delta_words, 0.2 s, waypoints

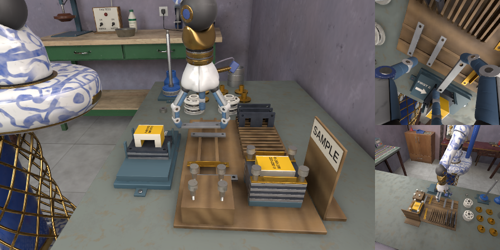R 26 274 562, 2 99 14, -10 14 -98, 99, tips 0 -53 147, 54 27 147, -53 26 147. Base. Camera 355, -2 47 88, 100 3 0

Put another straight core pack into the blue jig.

R left 71 up 11 away 22 tipnear 13 cw 1 tipleft 2 close 15t500500500i488498500m512498500 B500500500
